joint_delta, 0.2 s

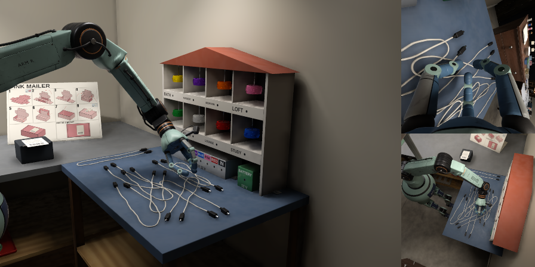R joints -9 57 75 119 -63 13, 603 -92 66, 9 -76 -64, -82 -42 39, 22, tips 0 -19 147, 17 10 146, -17 10 147. Torso joints 288. Base. Camera -17 -975 454, 58 78 -24, 80 -59 1

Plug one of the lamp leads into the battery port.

R501505495493506503500i500499501m500500500
